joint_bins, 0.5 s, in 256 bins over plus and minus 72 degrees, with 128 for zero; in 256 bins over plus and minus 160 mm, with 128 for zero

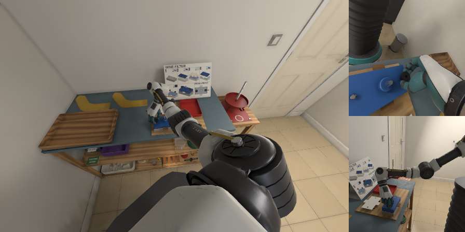R joints 46 16 47 46 -106 -105, 520 -286 892, 1 0 -100, -19 98 0, 23, tips 17 28 124, 24 66 125, 6 66 125, -10 43 56, -22 42 51. Torso joints 440. Base. Head -41 50. Camera 51 -55 1539, 49 -42 -77, -65 -76 0

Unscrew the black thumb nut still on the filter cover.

115 132 150 137 135 153 75 129 107 134 130 140 131 128 139 131 128 128 128 128 128 128 128 128 128 128 128 128
